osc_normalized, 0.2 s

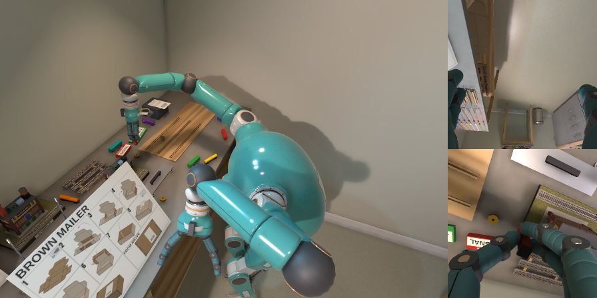R 558 -214 175, 2 6 -100, -3 100 6, 3, tips 0 -11 146, 12 6 145, -12 11 147. L 299 381 207, 12 47 -88, -96 27 1, 126, tips 0 75 145, 12 -74 147, -12 -74 147. Base. Camera 273 717 866, -9 -77 -63, -100 6 6

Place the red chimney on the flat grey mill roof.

[0.151, 0.309, 0.032, 0.018, -0.005, 0.025, 1.00, 0.000, 0.000, 0.000, 0.000, 0.000, 0.000, 0.000, 0.000, 0.000, 0.000, 0.000, 0.000, 0.000, 0.000, 0.000, -1.00, 0.000, 0.000, 0.000, 0.000, 0.000, 0.000, 0.000, 0.000, 0.000, 0.000, 0.000, 0.000]
